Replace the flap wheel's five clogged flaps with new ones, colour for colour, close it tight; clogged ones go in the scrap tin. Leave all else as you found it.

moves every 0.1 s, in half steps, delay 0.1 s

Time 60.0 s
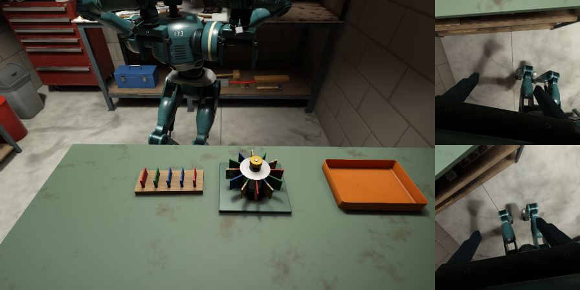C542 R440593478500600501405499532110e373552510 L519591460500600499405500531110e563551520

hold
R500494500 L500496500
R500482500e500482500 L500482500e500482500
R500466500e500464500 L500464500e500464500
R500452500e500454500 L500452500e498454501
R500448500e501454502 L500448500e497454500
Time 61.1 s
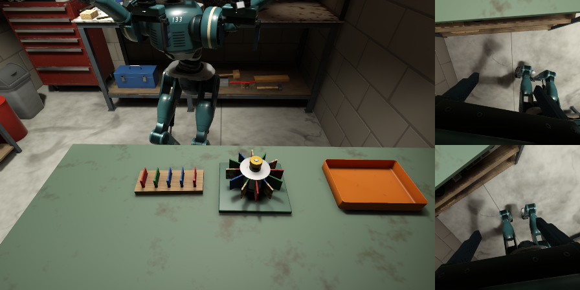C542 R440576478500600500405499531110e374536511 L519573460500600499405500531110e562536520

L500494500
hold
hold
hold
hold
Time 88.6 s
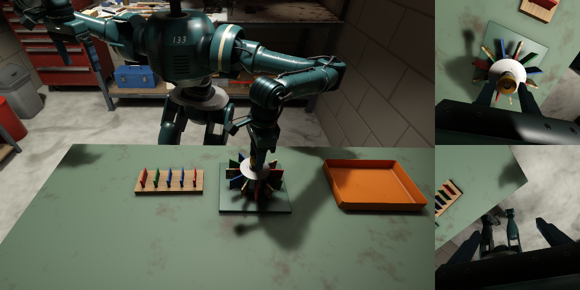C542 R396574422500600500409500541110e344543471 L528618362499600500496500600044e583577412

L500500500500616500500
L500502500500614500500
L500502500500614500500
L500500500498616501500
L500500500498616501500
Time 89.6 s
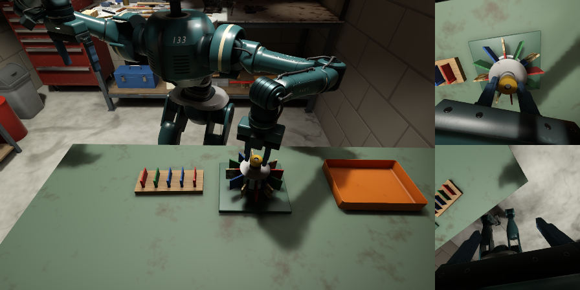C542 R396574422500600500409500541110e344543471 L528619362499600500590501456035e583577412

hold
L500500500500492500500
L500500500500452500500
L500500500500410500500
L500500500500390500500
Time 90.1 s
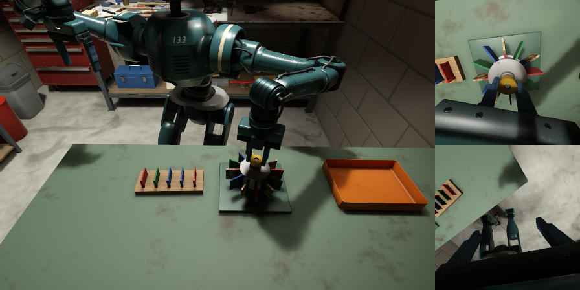C542 R396574422500600500409500541110e344543471 L528619362499600500596501474033e583577412

L500500500500386500500
L500500500500384500500
L500498500500384500500
L500498500502384499500
L500498500502384499500
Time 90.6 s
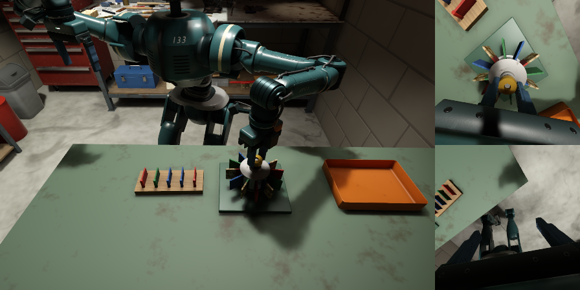C542 R396574422500600500409500541110e344543471 L528619362499600500571501571033e583577413

L500498500502384499500
L500496500502386499500
L500496500502386499500
L500496500502386499500
L500494500503384500500
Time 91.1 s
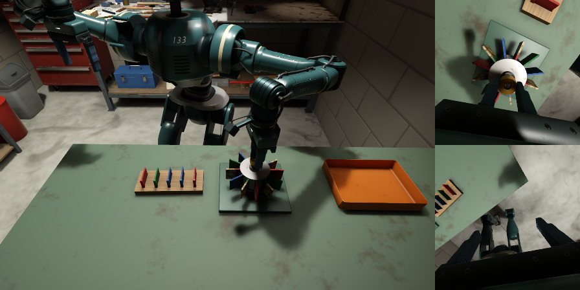C542 R396574422500600500409499541110e344543471 L528618362499600499474501596033e583577412

L500494500503384500500
L500494500503384500500
L500494500501384502500
L500494500501384502500
L498494501501386502500
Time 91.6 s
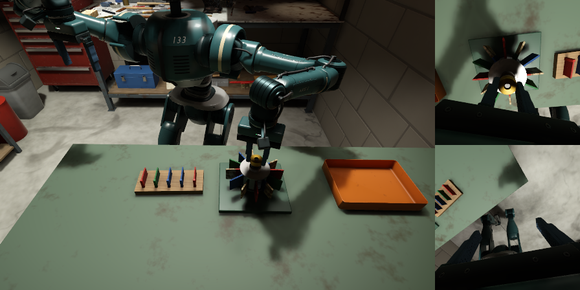C542 R396574422500600500409500541110e344543471 L528618362500600499403500524033e583577412

L498494501501386502500
L498494501501384502500
L498494501501384502500
L498494501501384502500
L498494501501384502500
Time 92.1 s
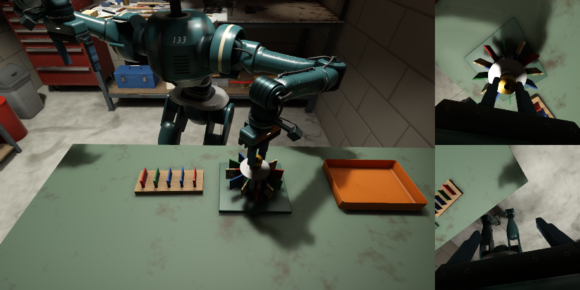C542 R396574422500600500409499541110e344543471 L528618362500600499431499427033e583577412

L498494501501384502500
L498494501501386502500
L498494501501394502500
L498494501501432502500
L498494501501474502500
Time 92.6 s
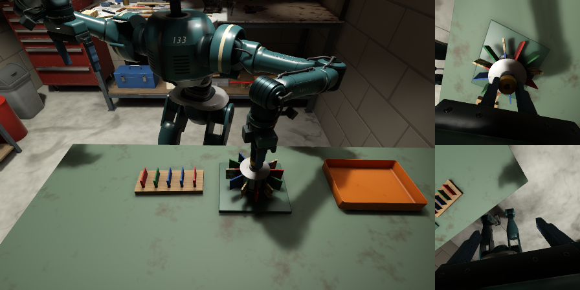C542 R396574422500600500409499541110e344543471 L528618362500600500524500403033e583577412

hold
hold
L498494501501500502511
hold
hold
hold
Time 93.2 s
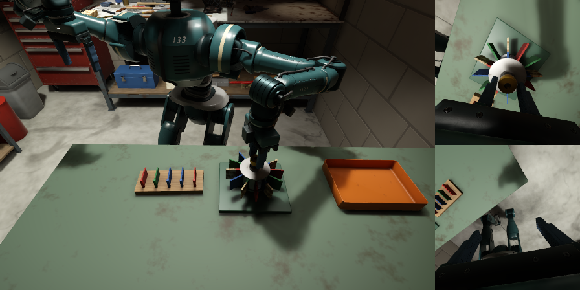C542 R396574422500600500409500541110e344543471 L528617362499600500528500404043e582577412

L502502499500508500500
L500502500500546500500
L500502500500588500500
L500500500500610500500
L500500500500614500500
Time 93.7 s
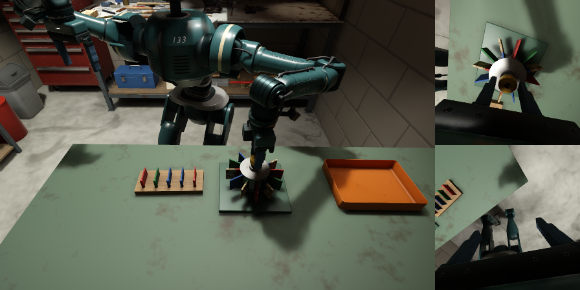C542 R396574422500600500409500541110e344543471 L528618362499600500496500400044e582578412

L500500500500616500500
L500502500498616501500
L501500502498616501500
L501500502500614500500
L500500500500614500500
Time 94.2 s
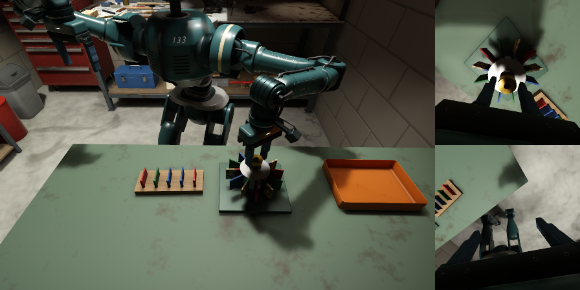C542 R396574422500600500409500541110e344543471 L528618362499600499411499455044e583577412

L500502500500616500500
L500502500500616500500
L500500500500614500500
L500500500500614500500
L500500500500614500500
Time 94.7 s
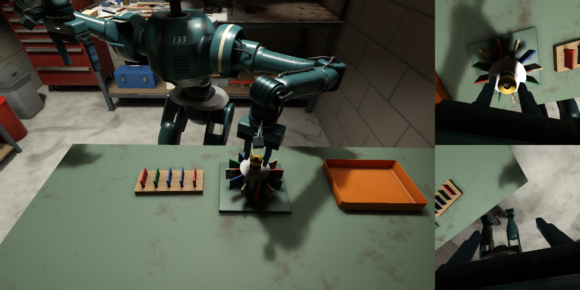C542 R396574422500600500409500541110e344543471 L528618362499600500417499555044e582578412

L500500500498616501500
L500500500498616501500
L500500500500614500500
L500500500500614500500
L500500500498616501500
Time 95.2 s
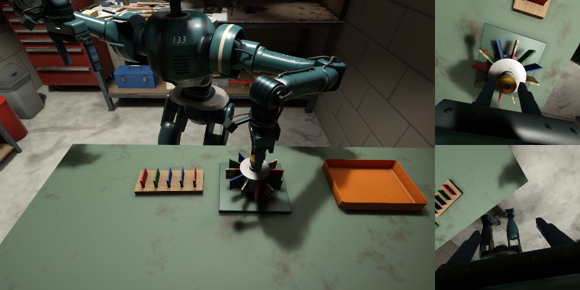C542 R396574422500600500409500541110e344543471 L528618362499600500507500600044e582578412

L500500500498616501500
L500500500500616500500
L500502500500614500500
L500502500498614501500
L500500500498614501500
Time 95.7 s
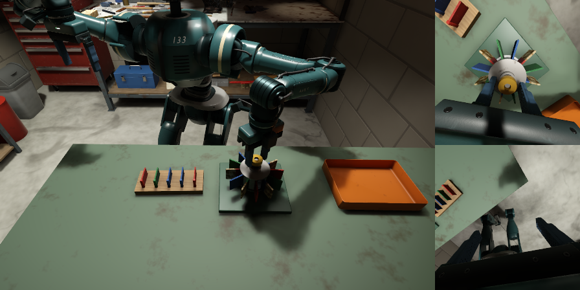C542 R396574422500600500409500541110e344543471 L528618362499600500590501543044e582578412

L500500500500616500500
L500500500500608500476
L500500500500568500500
hold
L500500500500504500500
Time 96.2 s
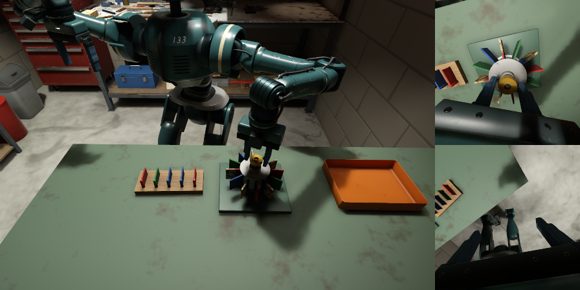C542 R396574422500600500409500541110e344543471 L528618362499600500589501454044e582578412

hold
hold
hold
hold
L500500500500492500500
